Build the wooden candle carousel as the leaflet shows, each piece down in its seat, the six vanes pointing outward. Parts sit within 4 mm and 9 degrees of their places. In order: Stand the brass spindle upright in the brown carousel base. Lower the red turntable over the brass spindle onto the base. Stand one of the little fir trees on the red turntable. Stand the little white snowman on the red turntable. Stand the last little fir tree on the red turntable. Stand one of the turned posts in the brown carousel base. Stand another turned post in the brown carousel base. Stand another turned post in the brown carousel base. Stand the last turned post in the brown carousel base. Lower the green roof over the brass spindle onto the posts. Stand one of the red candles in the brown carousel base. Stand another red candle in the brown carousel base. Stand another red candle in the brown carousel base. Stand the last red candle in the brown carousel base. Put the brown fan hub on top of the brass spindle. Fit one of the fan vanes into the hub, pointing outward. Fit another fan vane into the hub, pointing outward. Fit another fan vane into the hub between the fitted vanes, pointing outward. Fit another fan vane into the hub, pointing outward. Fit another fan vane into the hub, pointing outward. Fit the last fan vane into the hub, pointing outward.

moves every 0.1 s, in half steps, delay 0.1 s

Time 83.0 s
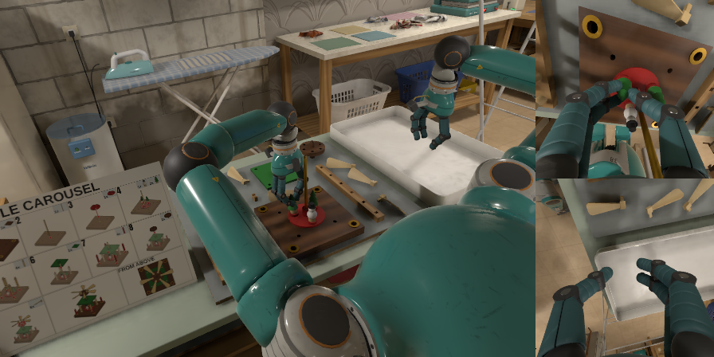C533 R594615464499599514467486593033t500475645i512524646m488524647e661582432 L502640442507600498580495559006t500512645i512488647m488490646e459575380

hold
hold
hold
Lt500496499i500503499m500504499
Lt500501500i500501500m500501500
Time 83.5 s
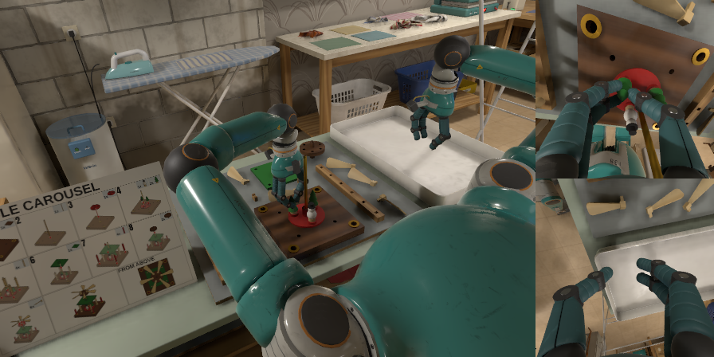C533 R594615464499599514467486593033t500475645i512524646m488524647e661582432 L502641442507600498580495559006t500512645i512488647m488490646e459576381

Lt500502500i500498500m500498500
Lt500503500i500497500m500497500
Lt500503500i500496500m500495500
Lt500507500i500493500m500492500
hold
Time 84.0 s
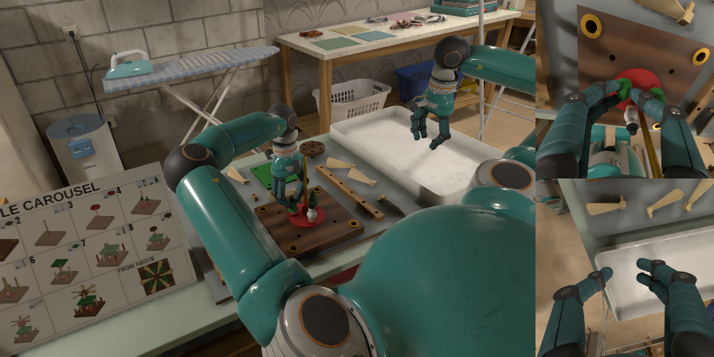C533 R594615464499599514467486593033t500475645i512524646m488524647e661582432 L502641442507600498580495559011t500515645i512486647m488487647e459576381

hold
hold
hold
hold
hold
Lt500498500i500503500m500503500
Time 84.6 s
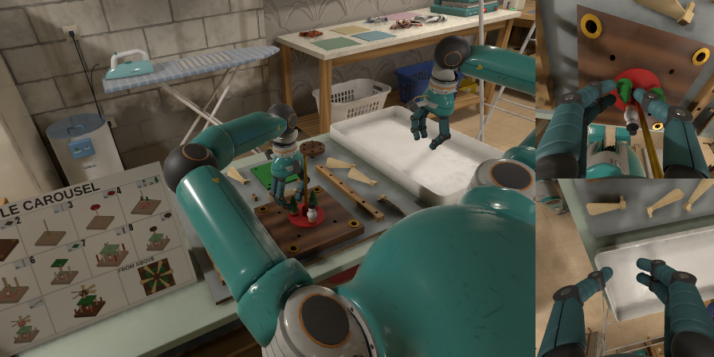C533 R594615464499599514467486593033t500475645i512524646m488524647e661582432 L502641442507600498580495559024t500521645i512480647m488480647e459576381

Lt500495500i500506500m500505500
hold
Lt500495500i500506500m500505500
Lt500495500i500506500m500505500
Lt500495500i500506500m500505500
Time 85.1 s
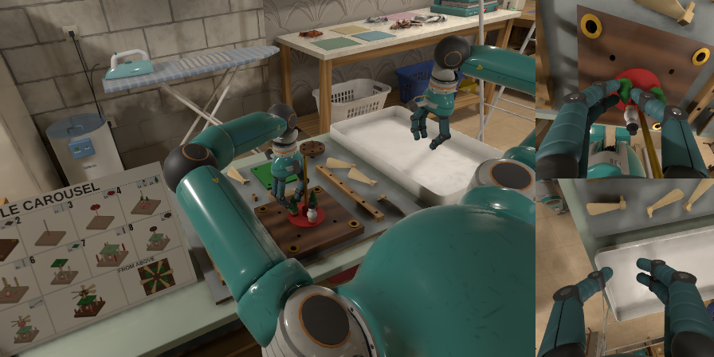C533 R594615464499599514467486593033t500475645i512524646m488524647e661582432 L502641443507600498580495559012t500515645i512486647m488486647e459576381

Lt500495500i500506500m500505500
Lt500501500i500506500m500501500
Lt500497498i500503498m500503498
Lt500493497i500504497m500505497
Lt500490496m500506497
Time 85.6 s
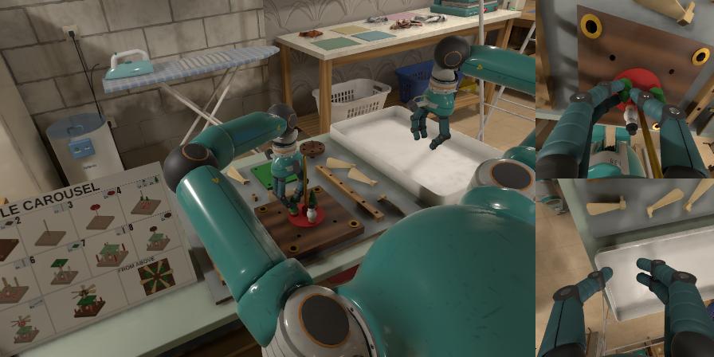C533 R594615464499599514467486593033t500475645i512524646m488524647e661582432 L502641442507600498580495559007t500514646i512492647m488488647e459576381

L500500498500496500500t500493498i500502499m500504499
L500500498500490500500i500503499m500505499
L498500498500488500500i500504499m500506498
L498500496500488500500
Lt500494497
